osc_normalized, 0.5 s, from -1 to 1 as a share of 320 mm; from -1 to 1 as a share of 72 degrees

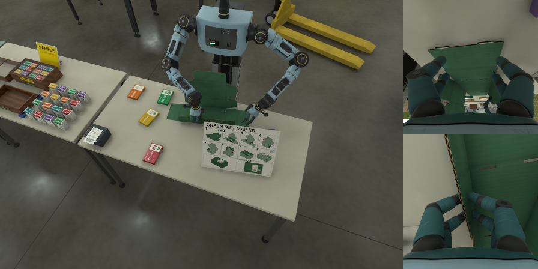R 468 -66 851, 0 1 -100, -100 2 0, 0, tips 19 -11 127, 19 2 124, -19 7 125, -19 -6 127. L 357 252 845, -1 -46 -89, 100 -3 0, 85, tips 19 50 131, 19 -50 131, -19 -50 131, -19 50 131. Base. Camera 1423 316 2190, -52 -20 -83, -29 96 -4

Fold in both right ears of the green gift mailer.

[-0.013, -0.005, -0.003, -0.003, 0.000, 0.046, 1.00, 0.001, 0.003, -0.003, 0.000, 0.000, 0.000, 0.000, 0.000, 0.000, 0.000, 0.004, -0.003, -0.119, -0.050, -0.001, -0.004, 0.002, 0.052, -0.52, 0.000, 0.000, 0.000, 0.000, 0.000, 0.000, 0.000, 0.000, 0.000, 0.000, 0.000, 0.000, 0.000, 0.000, 0.000]
